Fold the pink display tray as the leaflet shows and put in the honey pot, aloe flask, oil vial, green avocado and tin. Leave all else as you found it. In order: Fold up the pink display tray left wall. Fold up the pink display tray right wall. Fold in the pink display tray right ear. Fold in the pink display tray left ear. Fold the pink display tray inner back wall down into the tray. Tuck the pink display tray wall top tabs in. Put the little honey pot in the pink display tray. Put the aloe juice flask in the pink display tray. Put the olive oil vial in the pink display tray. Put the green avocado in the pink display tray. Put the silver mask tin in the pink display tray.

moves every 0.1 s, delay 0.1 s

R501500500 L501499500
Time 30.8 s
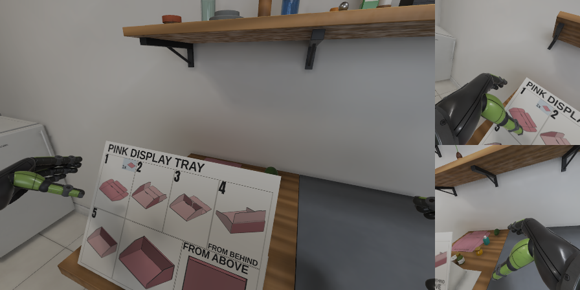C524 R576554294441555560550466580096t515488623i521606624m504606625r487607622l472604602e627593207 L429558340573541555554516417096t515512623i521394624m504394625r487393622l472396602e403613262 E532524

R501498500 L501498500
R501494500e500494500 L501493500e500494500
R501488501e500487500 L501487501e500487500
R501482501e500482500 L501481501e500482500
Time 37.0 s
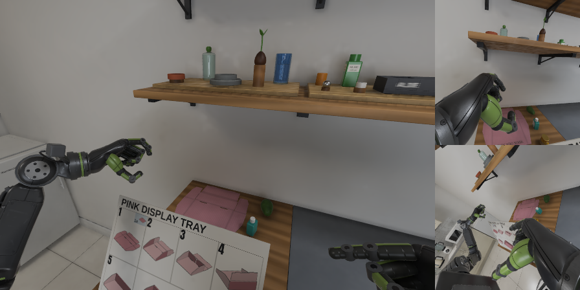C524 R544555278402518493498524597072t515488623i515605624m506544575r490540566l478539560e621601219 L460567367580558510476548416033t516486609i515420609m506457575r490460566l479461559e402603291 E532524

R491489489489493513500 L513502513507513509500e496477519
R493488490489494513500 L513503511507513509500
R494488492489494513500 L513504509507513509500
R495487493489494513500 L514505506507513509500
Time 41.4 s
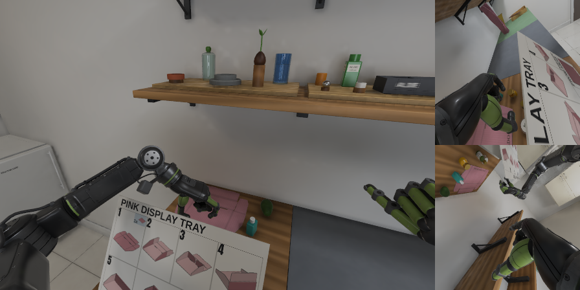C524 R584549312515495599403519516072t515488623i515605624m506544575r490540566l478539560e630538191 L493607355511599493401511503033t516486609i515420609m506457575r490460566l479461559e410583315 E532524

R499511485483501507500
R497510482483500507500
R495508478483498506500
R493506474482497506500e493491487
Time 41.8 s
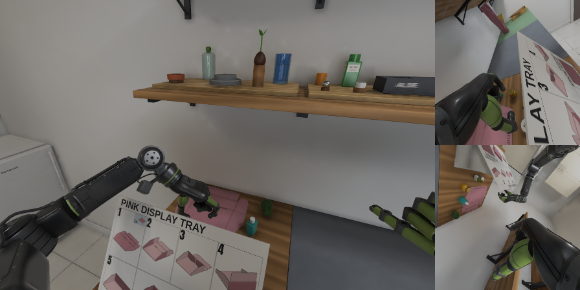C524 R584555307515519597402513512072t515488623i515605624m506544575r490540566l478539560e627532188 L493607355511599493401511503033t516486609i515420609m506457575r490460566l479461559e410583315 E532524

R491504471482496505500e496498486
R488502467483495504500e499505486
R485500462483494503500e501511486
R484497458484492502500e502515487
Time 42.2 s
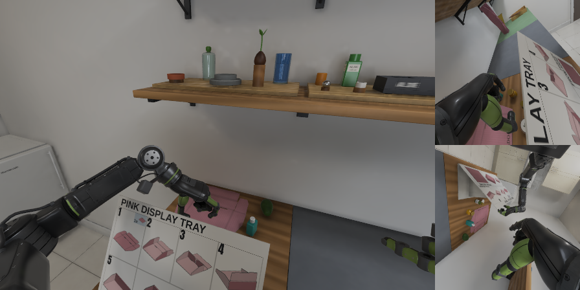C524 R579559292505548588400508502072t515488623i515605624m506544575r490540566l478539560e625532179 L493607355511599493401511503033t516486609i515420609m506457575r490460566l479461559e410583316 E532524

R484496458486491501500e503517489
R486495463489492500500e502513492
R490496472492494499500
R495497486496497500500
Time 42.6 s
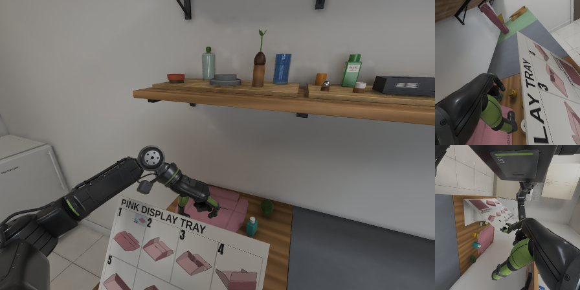C524 R572558275496564577401506489072t515488623i515605624m506544575r490540566l478539560e626538175 L493607355511599493401511503033t516486609i515420609m506457575r490460566l479461559e410583316 E532524

hold
R500499499500499500500
hold
R499499499500500500500
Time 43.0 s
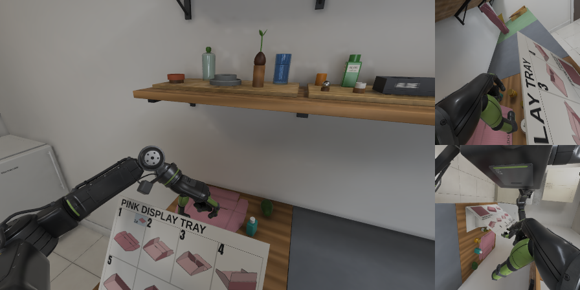C524 R572558273494566575401506487072t515488623i515605624m506544575r490540566l478539560e626538175 L493607355511599493401511503033t516486609i515420609m506457575r490460566l479461559e410583316 E532524

hold
hold
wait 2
R500499498 L500498498
R500498497
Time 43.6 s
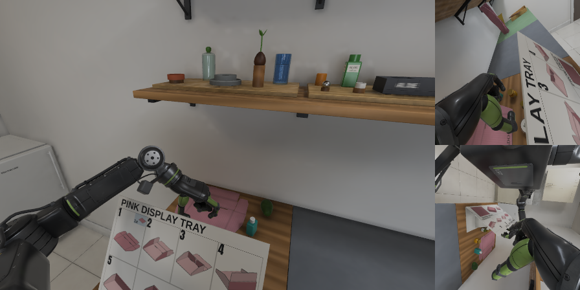C524 R571558273494566575401506487072t515488623i515605624m506544575r490540566l478539560e626538175 L493607355510599493401511503033t516486609i515420609m506457575r490460566l479461559e410583316 E532524

hold
hold
hold
hold
B501502500
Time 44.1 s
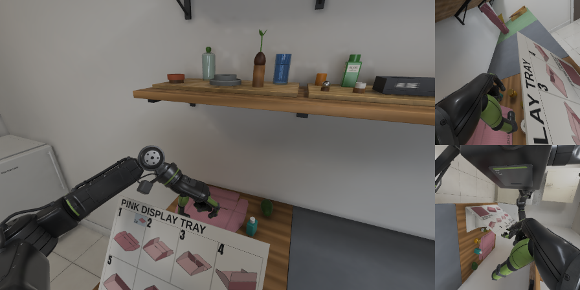C524 R571557272494566575401506487072t515488623i515605624m506544575r490540566l478539560e626538175 L493607355510599493401511503033t516486609i515420609m506457575r490460566l479461559e410583316 E532524

B503508500
B506517501
B509526501
B511534501
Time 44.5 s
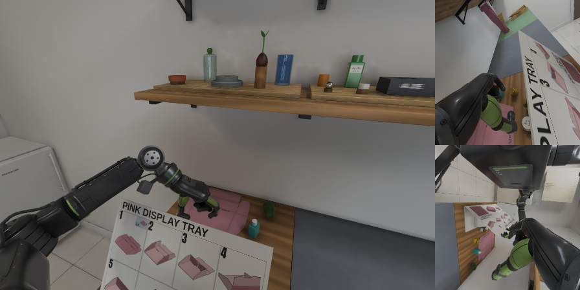C524 R571558273494565575401506487072t515488623i515605624m506544575r490540566l478539560e625538177 L492606356510599493401510503033t516486609i515420609m506457575r490460566l479461559e408583317 E532524

B514541501
B516547502
B518552502
L500499499 B519556502
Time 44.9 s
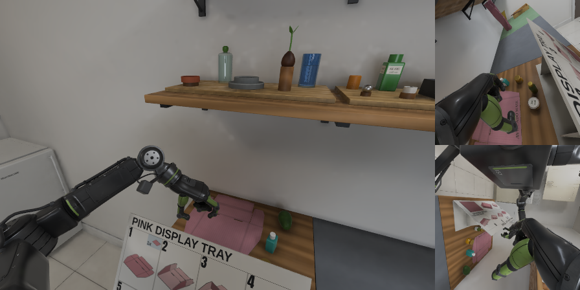C524 R571557273494566575401506487072t515488623i515605624m506544575r490540566l478539560e628538173 L492607355510599493401511503033t516486609i515420609m506457575r490460566l479461559e412583314 E532524

B520558502
B521560502
B521561502
B520560502
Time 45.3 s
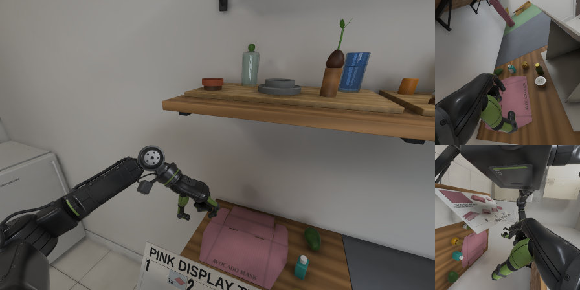C524 R571557272494566575401506487072t515488623i515605624m506544575r490540566l478539560e626538175 L493606355510599493401511503033t516486609i515420609m506457575r490460566l479461559e410583316 E532524

B519557502
L500498497500500500500 B518553502
B517548502
B515542502
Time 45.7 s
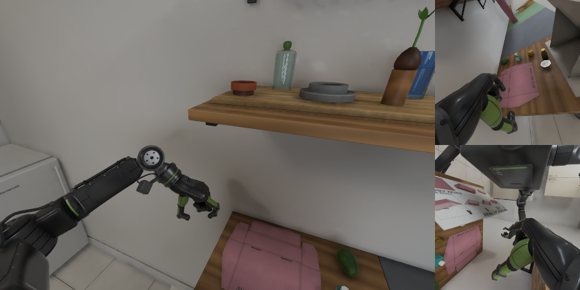C524 R572557272494566575401506487072t515488623i515605624m506544575r490540566l478539560e628538172 L493607355511599492401511503033t516486609i515420609m506457575r490460566l479461559e412583313 E532524

B512535501
B509528501
B507520501
B504511501
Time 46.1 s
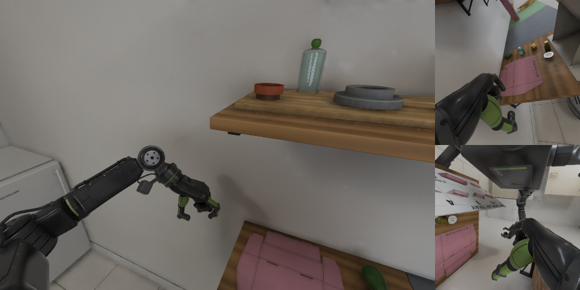C524 R572557272494566575401506487072t515488623i515605624m506544575r490540566l478539560e627539173 L493607354511599492401511503033t516486609i515420609m506457575r490460566l479461559e411582315 E532524

hold
hold
hold
hold
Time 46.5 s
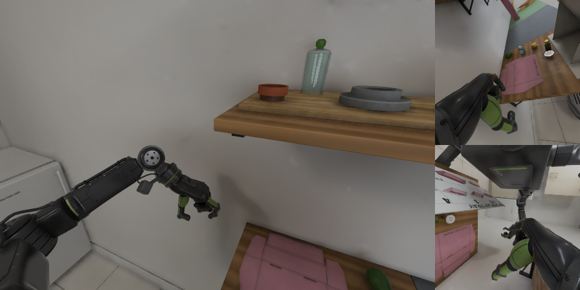C524 R572557272494566575401506487072t515488623i515605624m506544575r490540566l478539560e626539174 L493606355510599493401511503033t516486609i515420609m506457575r490460566l479461559e410583316 E532524

hold
hold
hold
hold
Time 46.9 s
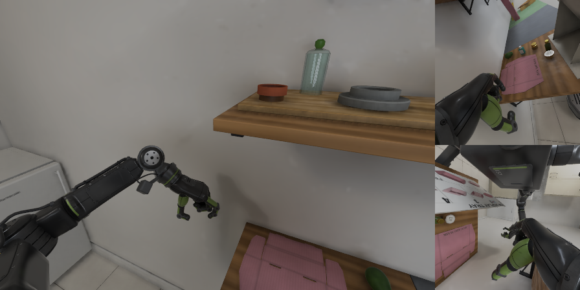C524 R571557272494566575401506487072t515488623i515605624m506544575r490540566l478539560e626538175 L493607355511599492401511503033t516486609i515420609m506457575r490460566l479461559e410583315 E532524

hold
hold
E492509
E469532
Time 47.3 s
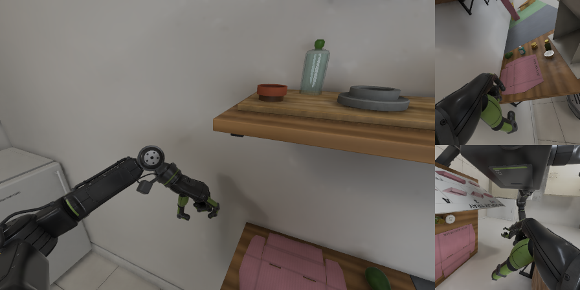C524 R571557273494566575401506487072t515488623i515605624m506544575r490540566l478539560e626538175 L492606355511599493401511503033t516486609i515420609m506457575r490460566l479461559e410583316 E532524

E438564
E412591
E402601
E412591
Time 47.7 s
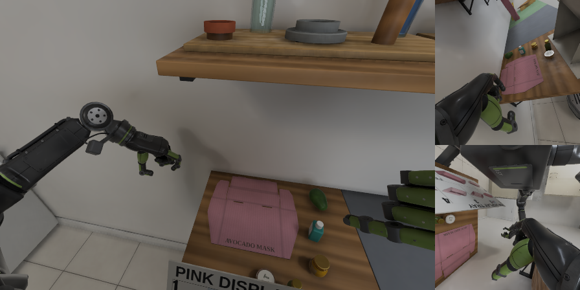C543 R553550294471566569410506456072t515488623i515605624m506544575r490540566l478539560e636531218 L452599347512599496405511471033t516486609i515420609m506457575r490460566l479461559e386575283 E514544

E441561
hold
hold
hold
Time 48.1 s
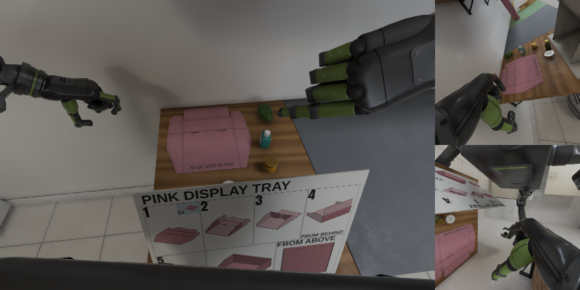C555 R540546305457566562421506439072t515488623i515605624m506544575r490540566l478539560e636526247 L430595336513599499412511453033t516486609i515420609m506457575r490460566l479461559e378571261 E502556

hold
hold
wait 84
R495510504499498501500 L509506500
R488521511497496503500 L518514502501501499500
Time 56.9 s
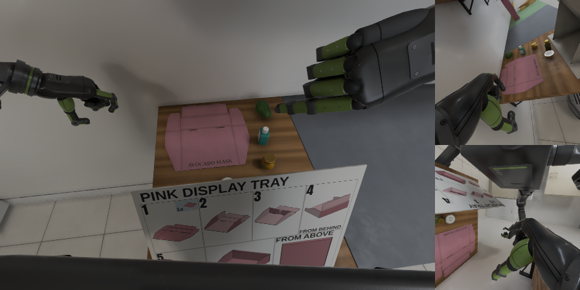C555 R538548306456566561422505438072t515488623i515605624m506544575r490540566l478539560e635526249 L431596337513599499413511453033t516486609i515420609m506457575r490460566l479461559e378572261 E502556

R483530517495495503500 L526522504502501498500
R480536520494494503500 L530527505503502498500
R479539522493495502500 L533528505504503498500
R479539522493497501500 L534528504504504499500
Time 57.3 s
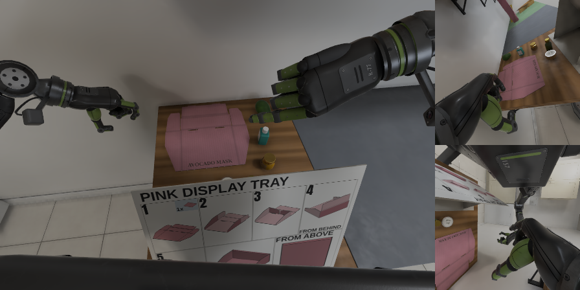C556 R529563314449569551427496432072t515488623i515605624m506544575r490540566l478539560e630525264 L444607339516599502411515456033t516486609i515420609m506457575r490460566l479461559e383580264 E502556

R479539521493499499500 L534528503503504500500
R480539521492501497500e475499540 L533526503503503501500
R480538522492504495500 L527522503503502501500
R480538523493507493500 L521517502502502501500
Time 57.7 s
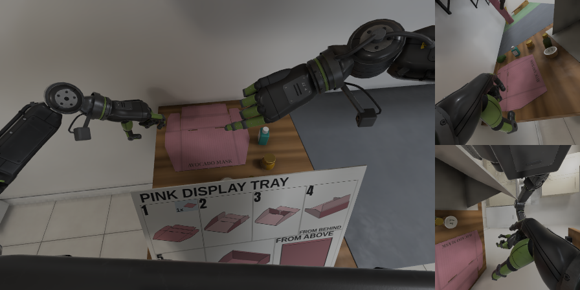C556 R520581324452577542426490434072t515488623i515605624m506544575r490540566l478539560e619525281 L458619340515599506409516462033t516486609i515420609m506457575r490460566l479461559e389589268 E502556

R480538522493508492500 L511509500
R480538522494509492500 L503501499
R480539523494511492500
R480538523495511492500
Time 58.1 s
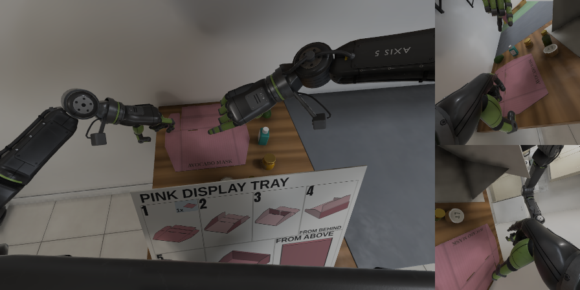C556 R511599334467587538417493445072t515488623i515605624m506544575r490540566l478539560e604525296 L460622341514599506409516463033t516486609i515420609m506457575r490460566l479461559e391591269 E502556

R481538522495511493500
R482537521496511493500 L501499499
R484531519497509494500
R488523514498507495500
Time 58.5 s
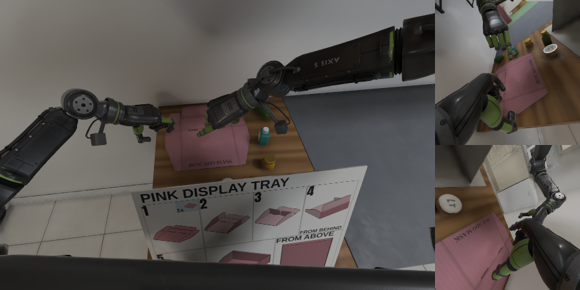C556 R503616343482592535409498459072t515488623i515605624m506544575r490540566l478539560e587529306 L461622341514599506409516463033t516486609i515420609m506457575r490460566l479461559e391591269 E502556

R494512507
hold
hold
hold
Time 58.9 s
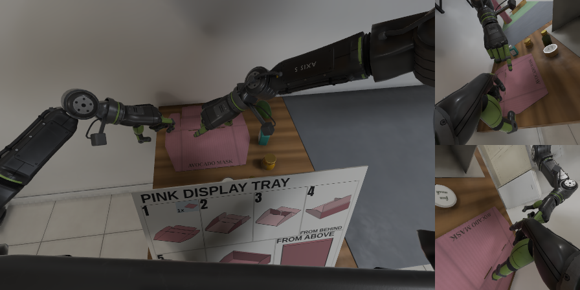C556 R502619345486593535408500462072t515488623i515605624m506544575r490540566l478539560e583530308 L461622340515599506409516463033t516486609i515420609m506457575r490460566l479461559e391591269 E502556

hold
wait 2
R501499499
hold
Le499496503
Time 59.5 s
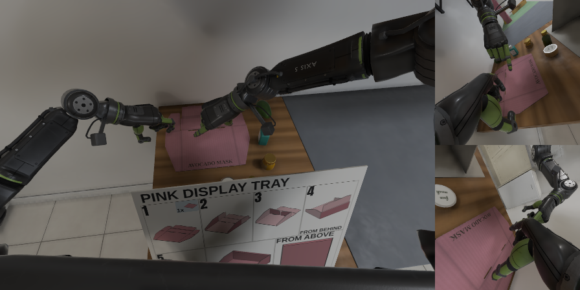C556 R502619345486593535408500462072t515488623i515605624m506544575r490540566l478539560e583530308 L461622341515599506409516463033t516486609i515420609m506457575r490460566l479461559e391591269 E502556

Le493487504
Le490480505
L501498499e490477506
L502498499500500500500e492478506
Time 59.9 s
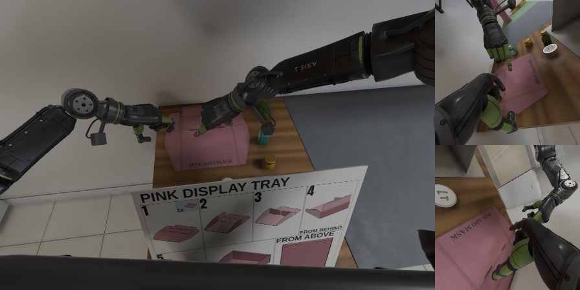C556 R502619345486593535408500462072t515488623i515605624m506544575r490540566l478539560e583530308 L461622340514599506409516463033t516486609i515420609m506457575r490460566l479461559e387583271 E502556

Le493480505
Le494480506
Le495480506
Le497482506
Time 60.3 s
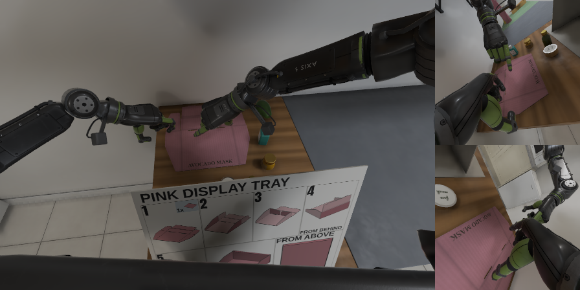C556 R502619345486593535408500462072t515488623i515605624m506544575r490540566l478539560e583530308 L461622340514599506409516463033t516486609i515420609m506457575r490460566l479461559e384574273 E502556

Le498483506
L501499499e499488505
Le500494503
hold
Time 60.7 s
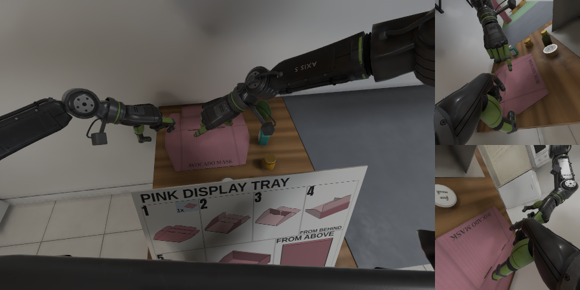C556 R502619345486593535408500462072t515488623i515605624m506544575r490540566l478539560e583530308 L461622340515599506409516463033t516486609i515420609m506457575r490460566l479461559e383569274 E502556

hold
L501499499
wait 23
R501510498500501500500
R502522496
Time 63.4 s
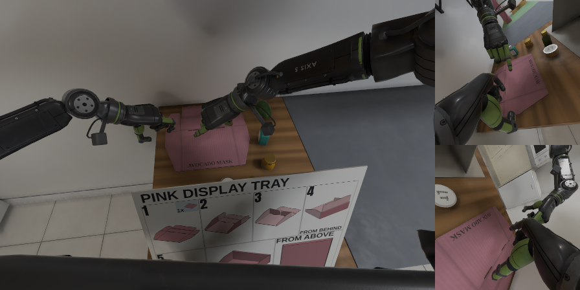C556 R502619345486593535408500462072t515488623i515605624m506544575r490540566l478539560e583530308 L461622341515599506409516463033t516486609i515420609m506457575r490460566l479461559e383569274 E502556

R502530496
R501531498
R501530498
R501527498
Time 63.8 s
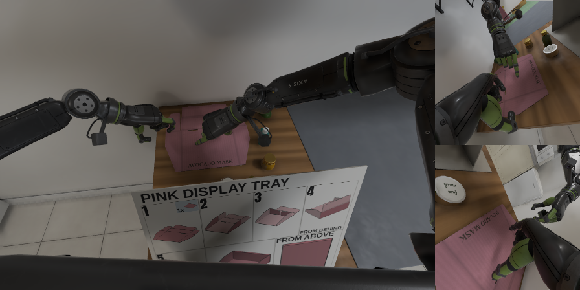C556 R502632344486593535407500463072t515488623i515605624m506544575r490540566l478539560e582539310 L461622341515599506409516463033t516486609i515420609m506457575r490460566l479461559e383569274 E502556

R501522498
R501516499
R502509499
R502508499i502499501
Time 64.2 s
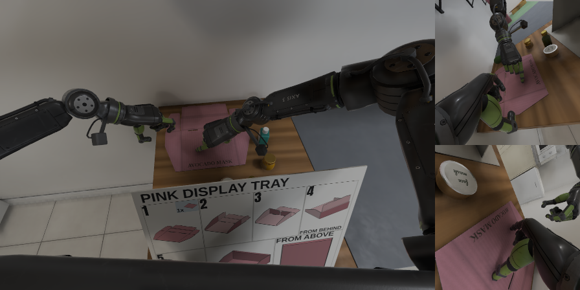C555 R501640345485592535407499463073t514487623i513606623m506544575r490540566l478539560e581548311 L460622341515599506409516463033t516486609i515420609m506457575r490460566l479461559e383569275 E502556

R501508495i503499501
R501508489t503501500i505498501
R502507484t504502501
R502507481t506502501
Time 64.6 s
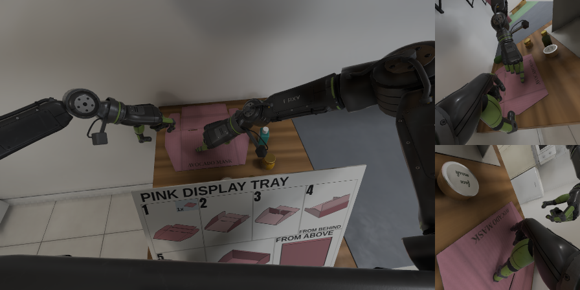C556 R501641343485592536407499463074t511486622i511606623m506544575r490540566l478539560e582547311 L460622341515599506409516463033t516486609i515420609m506457575r490460566l479461559e383569275 E502556

R502507480t507503502i507499502
R502507480t508503502i508498502
R502507480t509503502i509497502
R502507481t510503501i510496502
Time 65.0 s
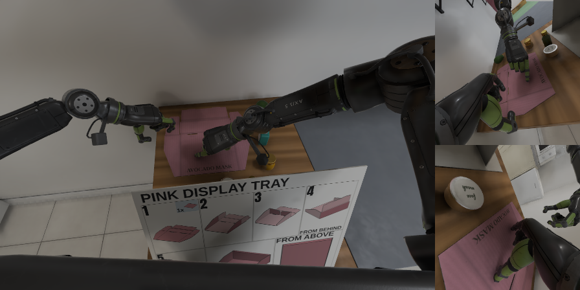C556 R502641337485592536407499464074t511487622i511607622m506544575r490540566l478539560e583544310 L460622341515599506409516463033t516486609i515420609m506457575r490460566l479461559e383569274 E502556

R502507481t510504502i510496503
R503508481t510504502i511496503
R503510485i510495502
R502512490t510504502i510493503
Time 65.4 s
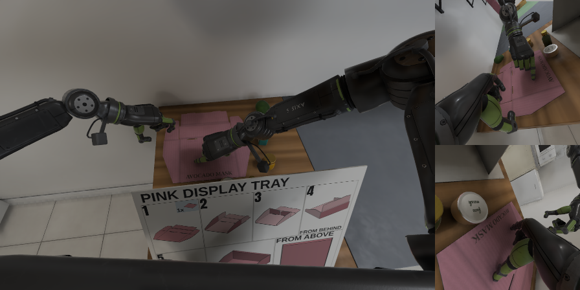C556 R501640332484592537407499464074t513487622i514608623m506544575r490540566l478539560e583543310 L461622341515599506409516463033t516486609i515420609m506457575r490460566l479461559e383569274 E502556

R503513492
Ri510492503
Rt511506502i510490503
Ri510489504
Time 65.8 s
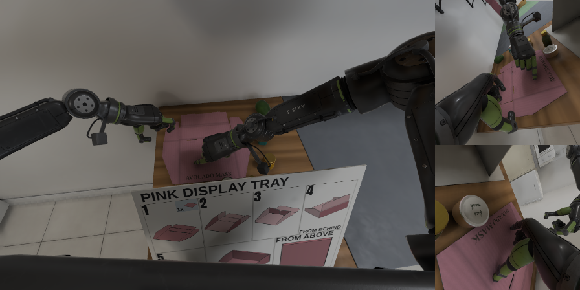C555 R501640332484592537407498464075t513486622i514607623m506544575r490540566l478539560e583543310 L460622341515599506409516463033t516486609i515420609m506457575r490460566l479461559e383569275 E502556

Rt512507502i510487504
Ri510486505
Rt512508503i510484505
Rt513509503
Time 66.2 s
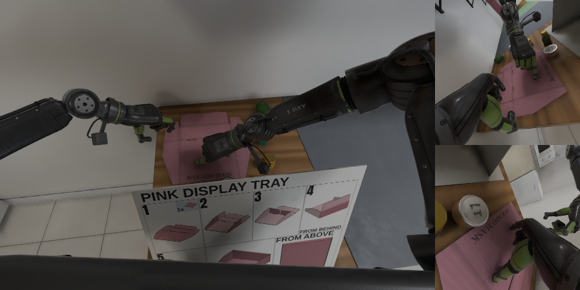C555 R501640332483592537407498463075t514485622i514606623m506544575r490540566l478539560e583543310 L461622341515599506409516463033t516486609i515420609m506457575r490460566l479461559e383569275 E502556

hold
Rt512510503
Rt512511503i510485504
L501505502
Rt513512503 L502515506500501500500
Rt513512504 L502525508500502500500
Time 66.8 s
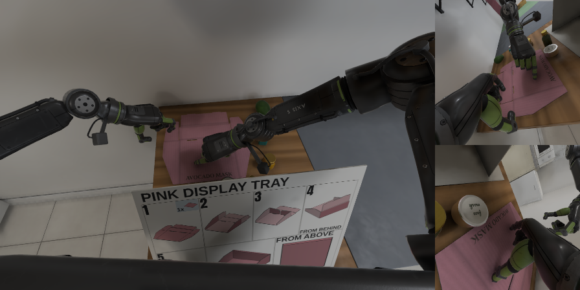C555 R501640332483591537407498463075t514485622i515606623m506544575r490540566l478539560e583543310 L461623341515599506409516463033t516486609i515420609m506457575r490460566l479461559e384569275 E502556

L502532507
Rt513513504 L501532504
L501527501
Rt513513504 L501521500
